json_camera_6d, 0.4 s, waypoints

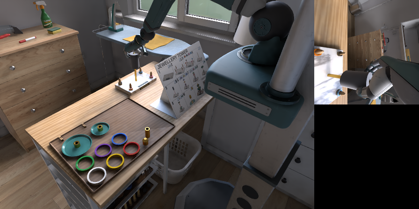R -138 -291 1222, 11 30 95, -99 -9 14, 43, tips 15 18 124, 23 75 125, 6 77 125. Base. Camera 1534, 0 -79 -61
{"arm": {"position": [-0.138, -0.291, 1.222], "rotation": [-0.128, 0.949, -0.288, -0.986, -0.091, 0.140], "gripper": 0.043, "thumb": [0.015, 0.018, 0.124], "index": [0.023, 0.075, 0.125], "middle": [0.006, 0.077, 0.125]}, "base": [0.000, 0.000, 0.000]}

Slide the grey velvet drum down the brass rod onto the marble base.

{"arm": {"position": [-0.138, -0.225, 1.272], "rotation": [-0.128, 0.949, -0.286, -0.986, -0.092, 0.138], "gripper": 0.028, "thumb": [0.016, 0.040, 0.119], "index": [0.022, 0.065, 0.123], "middle": [0.006, 0.066, 0.123]}, "base": [0.000, 0.000, 0.000]}
